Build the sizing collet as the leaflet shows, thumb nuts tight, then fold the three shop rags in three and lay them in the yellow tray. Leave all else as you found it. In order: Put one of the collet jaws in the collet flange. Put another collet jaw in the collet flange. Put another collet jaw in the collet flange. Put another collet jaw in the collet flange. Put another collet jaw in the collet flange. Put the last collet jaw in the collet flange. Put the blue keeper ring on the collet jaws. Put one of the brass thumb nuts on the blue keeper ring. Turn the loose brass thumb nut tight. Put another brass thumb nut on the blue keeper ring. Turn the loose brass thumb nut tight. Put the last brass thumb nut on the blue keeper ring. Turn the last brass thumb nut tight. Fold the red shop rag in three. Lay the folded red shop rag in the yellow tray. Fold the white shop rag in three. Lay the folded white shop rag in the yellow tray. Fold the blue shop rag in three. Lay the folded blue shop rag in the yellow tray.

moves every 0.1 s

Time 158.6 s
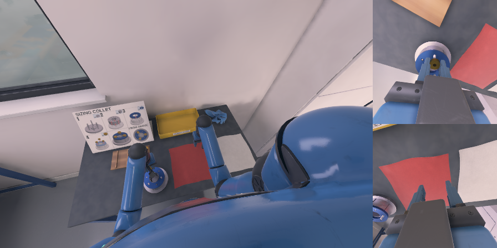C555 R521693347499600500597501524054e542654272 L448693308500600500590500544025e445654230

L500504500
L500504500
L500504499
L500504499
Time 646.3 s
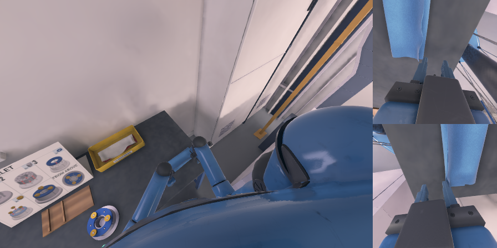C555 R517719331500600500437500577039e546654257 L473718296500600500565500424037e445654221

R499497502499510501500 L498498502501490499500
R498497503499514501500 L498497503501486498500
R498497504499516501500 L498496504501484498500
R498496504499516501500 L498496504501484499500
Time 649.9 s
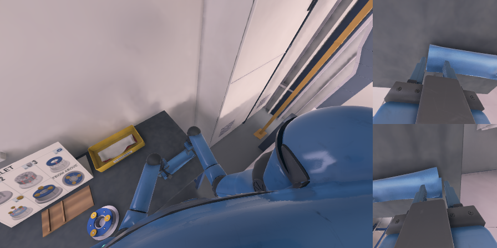C555 R507721347495600495578507562047e539653275 L463721311506600505578493562045e447654230

R500508498500502500500 L500508501
R499508499 L500507500
R499506499500501500500 L500505500
R500503499 L500503500
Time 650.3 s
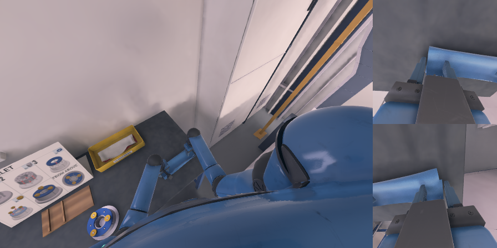C555 R507725346494600495580507560047e539653275 L463725311506600504578493562045e447654231

hold
R500500500 L500500500
L500500500
hold
R500500500
R500501500 L500501500
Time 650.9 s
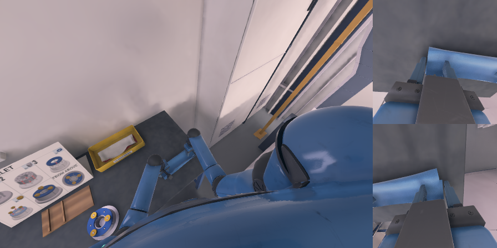C555 R507726346494600495580507559047e539653275 L463725311506600505578493562045e447654231

R500502500 L500503500
L500503500
R500501499 L500503500
R500502500 L500504500
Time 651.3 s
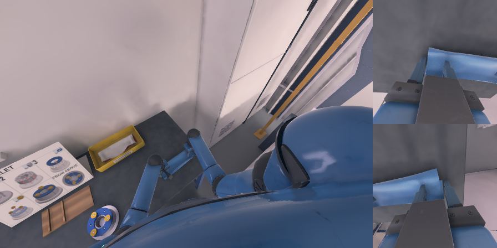C555 R507726346494600496580507559047e539653276 L463726312506600504578493562045e447654232

R500503500
R500504500
L500503500
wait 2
R499504499499500501492 L501503500501500499492
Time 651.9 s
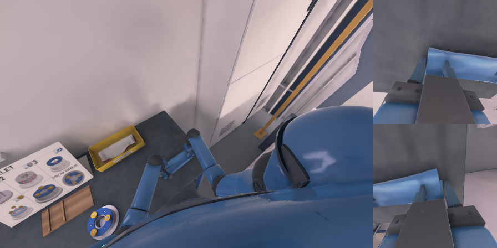C555 R507726347495600496580506559046e539653276 L463726312505600504578493562045e447654232

R498503498 L502503501
R497503497498500502500 L503503502
R496503496 L505503503501500498500
R496503496498500502492 L505502505502499498492
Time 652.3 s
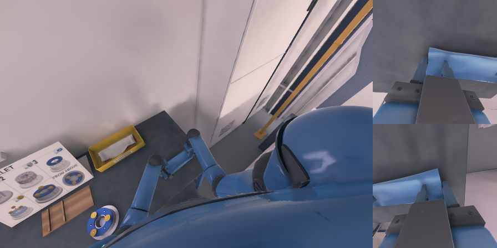C555 R506726346494600496580508559039e539653276 L463726312506600504578493562039e447654232

R495504496498500502500 L506502505502499498500
R496503497498500502492 L505502504502500498492
R495503496 L504503504
R495503496498500502492 L503502503501500498492
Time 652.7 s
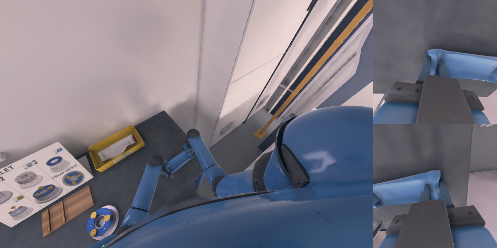C555 R505726345493600495580509559025e539653276 L465726313507600506578490562023e447654232

R495503496498500502500 L504502504
R496503496498500502492 L503502503501499498493
R496504496498499502500 L503503503502499498500
R497504497499499501495 L502503502501500499495
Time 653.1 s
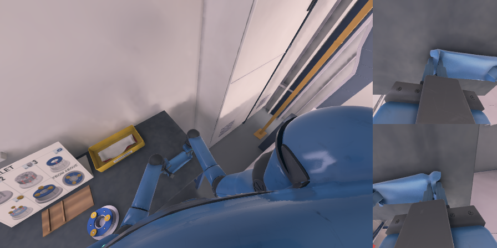C555 R503726344490599493580513559012e539653276 L466726314509599508577488563012e447654233

R498503498499500501500 L502503502
hold
R499504500499500500497
L501503502500500500496
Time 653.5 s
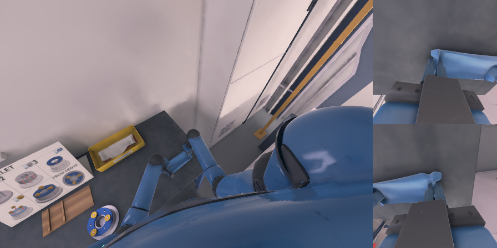C555 R503726344489599492580514558008e539653276 L467726315510599508577487563011e447654233

R499504500500499500497
hold
hold
R500500500 L501498501
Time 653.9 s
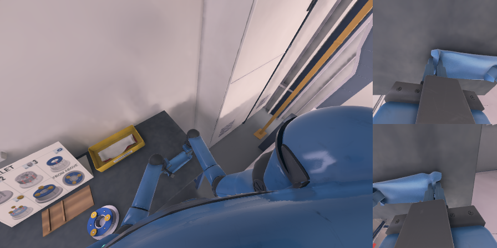C555 R503726344489599492580514559008e539653276 L467726315510599508577488563011e447654233

R499494500501500500500 L500493501
R498484500502500499497 L498483501500500501500
R496475501503499498500 L496475501500500502500
R490474503504499499500 L490473502500500503496
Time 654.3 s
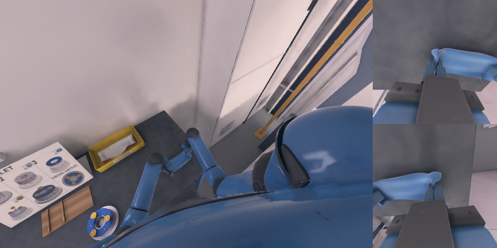C555 R502719343490599494580511559006e539653273 L466719315509599509577488562009e447654231

R485476505504500501500 L483475504501500504500
R481478506503500501500 L480478507502500504500
R479479508503500501500 L479480508502500503500
R478480508503500501500 L478480508501500503500
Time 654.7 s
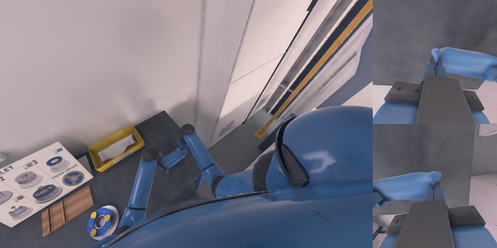C555 R494709346489599500580509560006e537653275 L458709318504599511578490562009e446654232

R478480508503500501500 L477480507501500503500
R478480508503500501500 L477481507502499504500
R478481506503500501500 L477481506502499504500
R477482506503500502500 L476482506502500503500
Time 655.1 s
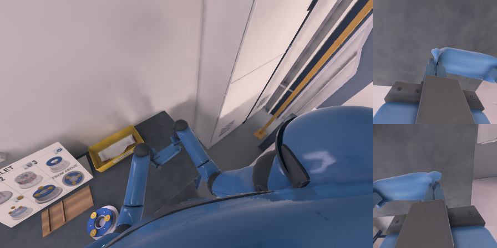C555 R484700349487599504580507560006e534652279 L448700321499599514578492562009e445653234

R476483506503500502500 L474484506502500503500
R474485506503500502500 L473485506502500503500
R474486506503500502500 L473486505502500503500
R474486505502500502500 L473486505502499503500
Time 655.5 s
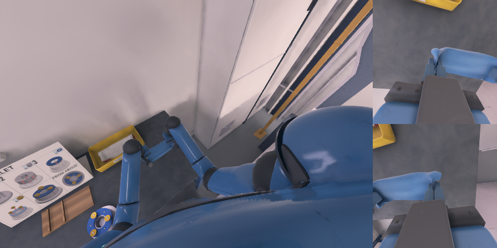C555 R472693351484598509580508560006e529650283 L436693323496598517579493561009e444653236

R474487505502499502500 L473486505502499502500
R474486506503499502500 L473486505502500502500
R473486505503500502500 L473486505503500503500
R474486505502500502500 L473486505503500503500
